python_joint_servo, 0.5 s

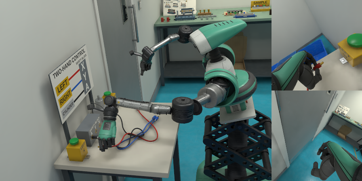R joints 136 38 -112 101 -102 102 -40, 586 -209 98, 25 5 -97, 18 -98 0, 14, tips 17 27 107, 17 68 108, 7 43 74, -10 40 66, -21 39 60. L joints 118 65 -99 73 57 -96 99, 588 559 57, 8 0 -100, 4 -100 0, 1, tips 19 -36 105, 19 -58 107, 7 -45 63, -10 -42 56, -22 -42 51. Torso joints 141. Base. Camera 84 1609 892, 26 -86 -43, -96 -24 -12
right.servo_j([2.368, 0.662, -1.961, 1.768, -1.783, 1.777, -0.691])
right.gripper.move(0.014)
right.move_thumb(0.017, 0.027, 0.107)
right.move_index(0.017, 0.068, 0.108)
right.move_middle(0.007, 0.043, 0.074)
right.move_ring(-0.010, 0.040, 0.066)
right.move_little(-0.021, 0.039, 0.060)
left.servo_j([2.064, 1.128, -1.728, 1.280, 1.002, -1.677, 1.720])
left.gripper.move(0.001)
left.move_thumb(0.019, -0.036, 0.105)
left.move_index(0.019, -0.058, 0.107)
left.move_middle(0.007, -0.045, 0.063)
left.move_ring(-0.010, -0.042, 0.056)
left.move_little(-0.022, -0.042, 0.051)
torso.move(0.141)
base.move(0.000, 0.000, 0.000)

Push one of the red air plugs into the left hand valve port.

right.servo_j([2.369, 0.662, -1.961, 1.770, -1.782, 1.778, -0.690])
right.move_index(0.017, 0.067, 0.108)
right.move_middle(0.007, 0.043, 0.075)
right.move_ring(-0.010, 0.040, 0.065)
right.move_little(-0.022, 0.039, 0.059)
left.servo_j([1.959, 0.889, -1.705, 0.907, 1.013, -1.537, 1.629])
left.gripper.move(0.000)
left.move_thumb(0.021, -0.059, 0.091)
left.move_index(0.024, -0.033, 0.086)
left.move_ring(-0.010, -0.042, 0.057)
left.move_little(-0.021, -0.041, 0.052)
